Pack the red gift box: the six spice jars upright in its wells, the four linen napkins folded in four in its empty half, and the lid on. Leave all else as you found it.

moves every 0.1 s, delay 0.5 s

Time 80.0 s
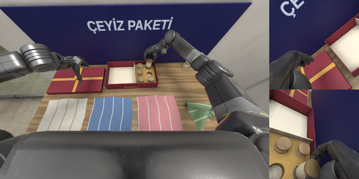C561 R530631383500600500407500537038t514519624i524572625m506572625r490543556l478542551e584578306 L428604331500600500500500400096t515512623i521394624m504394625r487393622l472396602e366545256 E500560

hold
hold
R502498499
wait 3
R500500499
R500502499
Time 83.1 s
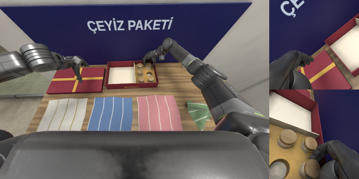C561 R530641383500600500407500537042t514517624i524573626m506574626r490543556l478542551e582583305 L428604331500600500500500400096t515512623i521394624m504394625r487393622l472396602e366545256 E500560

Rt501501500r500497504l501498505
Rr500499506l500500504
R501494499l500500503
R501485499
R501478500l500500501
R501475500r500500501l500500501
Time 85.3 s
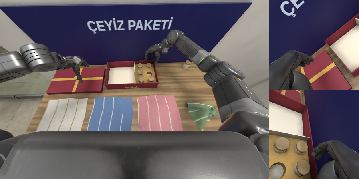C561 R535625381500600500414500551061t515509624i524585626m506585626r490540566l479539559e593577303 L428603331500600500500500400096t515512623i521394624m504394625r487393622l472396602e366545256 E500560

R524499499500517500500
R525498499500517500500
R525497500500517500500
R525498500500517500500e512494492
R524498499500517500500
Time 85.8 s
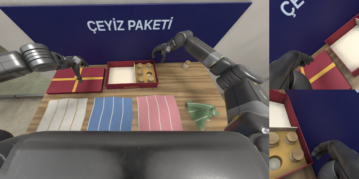C561 R546623380500600500433500574062t515508624i524585626m506585626r490540566l479539559e603576297 L428603331500600500500500400096t515512623i521394624m504394625r487393622l472396602e366545256 E500560

R524498499500517500500
R524498499500517500500
R524499500500517500500
R525499501500518500500
R524499501500517500500
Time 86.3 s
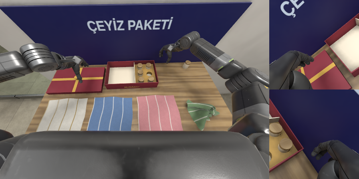C561 R558623381500600500458500591062t515508624i524585626m506585626r490540566l479539559e609574292 L428603331500600500500500400096t515512623i521394624m504394625r487393622l472396602e366545257 E500560

R525499502500517500500
R527499503500517499500
R529500504500517499500
R528501505500517500500
R529501506500518500500
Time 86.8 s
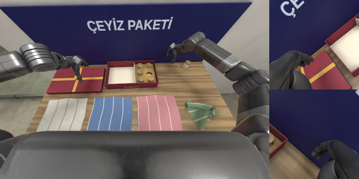C561 R571622381500600500487500599062t515508624i524585626m506585626r490540566l479539559e613573289 L428603331500600500500500400096t515512623i521394624m504394625r487393622l472396602e366545257 E500560

R528501507500517500500
R529500507500517499500
R529501507500517499500e496496505
R528501507500517500500
R529500507501517500500
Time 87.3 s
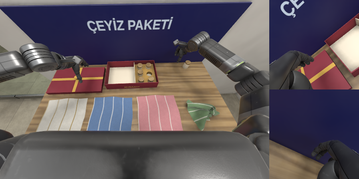C561 R584623383500600500516500599062t515508624i524585626m506585626r490540566l479539559e615573287 L428603331500600500500500400096t515512623i521394624m504394625r487393622l472396602e366545257 E500560

R528500506500517500500
R528500506500517499500
R527502507500517499500
R526504507501517499500
R521512505501513500500
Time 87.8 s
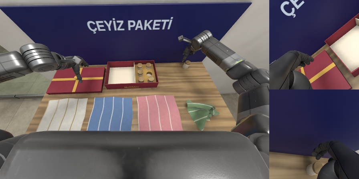C561 R598624387500600499545501589062t515508624i524585626m506585626r490540566l479539559e613573290 L428603331500600500500500400096t515512623i521394624m504394625r487393622l472396602e366545257 E500560

R515520502500508500500
R507527500
R502526500
R500524499
R500519499
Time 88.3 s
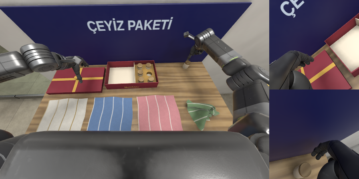C561 R612625391500600500569500572062t515508624i524585626m506585626r490540566l479539559e608573294 L428604331500600500500500400096t515512623i521394624m504394625r487393622l472396602e366545257 E500560

R500514499
R500509499
R500504499
hold
hold
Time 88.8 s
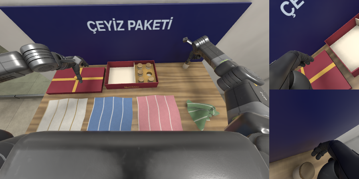C561 R616638391500600499574501567062t515508624i524585626m506585626r490540566l479539559e602578296 L428604331500600500500500400096t515512623i521394624m504394625r487393622l472396602e366545256 E500560

hold
hold
hold
hold
R499499499
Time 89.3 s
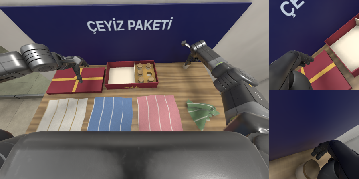C561 R616642391500600500574500567062t515508624i524585626m506585626r490540566l479539559e601579297 L428604331500600500500500400096t515512623i521394624m504394625r487393622l472396602e366545256 E500560

hold
hold
hold
R500498497
R500498495
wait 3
Rt500503500i500498500m500497500
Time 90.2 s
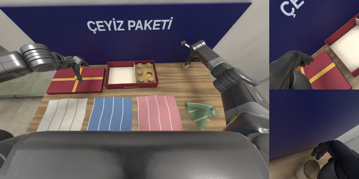C561 R616642391500600500574500567062t515508624i524585626m506585626r490540566l479539559e601579297 L428604331500600500500500400096t515512623i521394624m504394625r487393622l472396602e366545257 E500560

Rt500509500i500493500m500491500
Rt500512500i500489500m500487500
Rt500511500i500488500m500488500
Rt500509500i500494500m500494500
R500499499t500498500i500497500m500498499
Rt500505499i499497499m500496498r500500499
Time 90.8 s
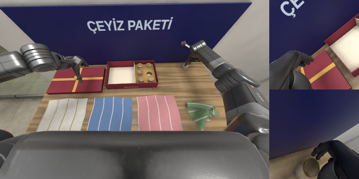C561 R616642390500600500574500567059t515510624i524584626m506583626r490540566l479539559e602579296 L428604331500600500500500400096t515512623i521394624m504394625r487393622l472396602e366545256 E500560

Rt501512497i499493498m500493497r500500497l500500498
Rt502518496i499492498m500492497
Rr500500497l501500497
Rt501518497i499491499m500491498r500500497
Rl501501498
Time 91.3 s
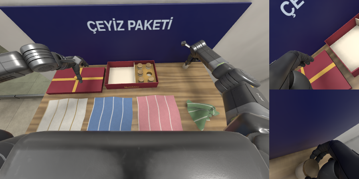C561 R616642390500600500574500567040t515518625i524574626m506572626r490540566l479539559e602579296 L428604331500600500500500400096t515512623i521394624m504394625r487393622l472396602e366545257 E500560

Rr500500497l500500498
hold
Rt501517496r500500497l500500498
hold
hold
R500492499r499501498l500501498
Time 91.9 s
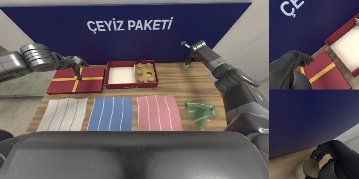C561 R616642390500600500574500567037t515520624i524573626m506571626r491540561l479540555e602579296 L428604331500600500500500400096t515512623i521394624m504394625r487393622l472396602e366545257 E500560

R500484499e506491499
R500473499
R500467499r500502499l500501499
R500463499
R498463499
R490466496
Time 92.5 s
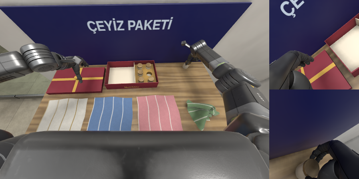C561 R616640390500600500574500567037t515520624i524573626m506571626r490541557l479541552e603578295 L428604331500600500500500400096t515512623i521394624m504394625r487393622l472396602e366545256 E500560

R480469493500498500500
R466480489500496500500
R457489486500495500500e505499496
R450497484500494500500e502501498
R450498484500494500500
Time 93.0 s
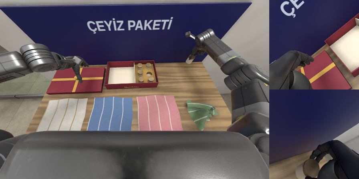C561 R615625390500600500574500567037t515520624i524573626m506571626r490543556l478542551e607573295 L428604331500600500500500400096t515512623i521394624m504394625r487393622l472396602e366545256 E500560

R450498484500494501500
R450498484499494501500
R449498484499494500500
R449498484500494500500e489503508
R450499484500494500500e488503509
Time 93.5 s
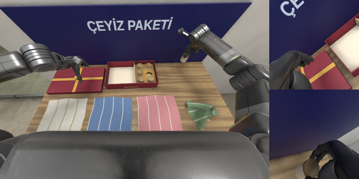C561 R596618385500600500569500572037t515520624i524573626m506571626r490543556l478542551e610571293 L428604331500600500500500400096t515512623i521394624m504394625r487393622l472396602e366545257 E500560

R451498484500494500500e486503510
R450498484500494500500e483505511
R451497484500494501500e481504511
R450498484499494501500e478505512
R451499484499494500500e476505512
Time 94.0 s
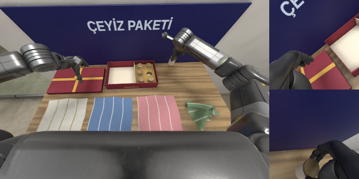C561 R571618377500600500561500579037t515520624i524573626m506571626r490543556l478542551e606574295 L428604331500600500500500400096t515512623i521394624m504394625r487393622l472396602e366545257 E500560

R454504485500494500500e477506511
R460508487500494500500
R474515491
R487519495
R497522497500500501500
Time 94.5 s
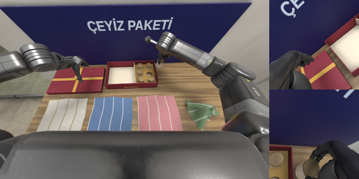C561 R546617369500600500553500585037t515520624i524573626m506571626r490543556l478542551e598576300 L428604331500600500500500400096t515512623i521394624m504394625r487393622l472396602e366545257 E500560

R501521498
R501517499
R501513499
R500506499
R501502499
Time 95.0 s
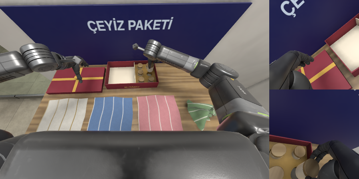C561 R531624365500600499547500588037t515520624i524573626m506571626r490543556l478542551e589580304 L428604331500600500500500400096t515512623i521394624m504394625r487393622l472396602e367545257 E500560

hold
hold
hold
hold
R502499499
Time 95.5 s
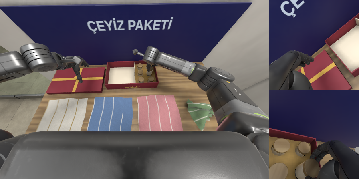C561 R531631365500600500547501588037t515520624i524573626m506571626r490543556l478542551e588584302 L428603331500600500500500400096t515512623i521394624m504394625r487393622l472396602e367545257 E500560

hold
R502499499
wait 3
R502499499
R503500499
R503502499
R503503499
R502505499
R502506499
R501508499
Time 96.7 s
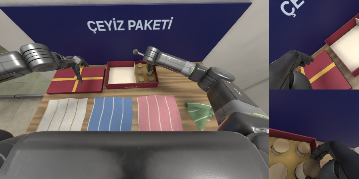C561 R531631365500600500547501588037t515520624i524573626m506571626r490543556l478542551e588584302 L428603331500600500500500400096t515512623i521394624m504394625r487393622l472396602e367545257 E500560

R501508499
R501509498
R501508499
R501508499e499501500
R501508499e499500500
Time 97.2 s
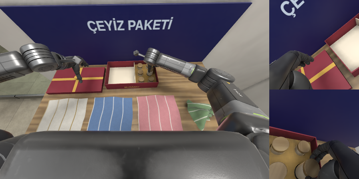C561 R532633365500600500547501588037t515520624i524573626m506571626r490543556l478542551e589585301 L428603331500600500500500400096t515512623i521394624m504394625r487393622l472396602e367545257 E500560

R501506499
R501504499
hold
hold
hold
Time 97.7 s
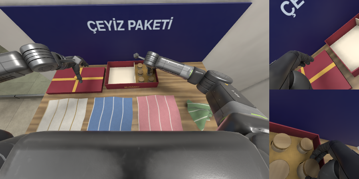C561 R532638365500600499547501588037t515520624i524573626m506571626r490543556l478542551e588587301 L428603331500600500500500400096t515512623i521394624m504394625r487393622l472396602e367545257 E500560

R501499499t501509499i499495499m500496499
Rt500501500i500499500m500499500
Rt500499500i500501500m500501500
Rt500499500i500502500m500502500
Rt500499500i500503500m500502500
Rt500498500i500503500m500503500
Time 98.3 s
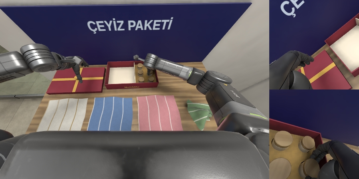C561 R532641365500600500547500588037t515520624i524573626m506571626r490543556l478542551e588587301 L428604331500600500500500400096t515512623i521394624m504394625r487393622l472396602e367545257 E500560

Ri500502500
Rt500499500m500503500r500499502l500499501
Rt500501500r500499504l500499503
Rl501498506
Rm500500499r500499506
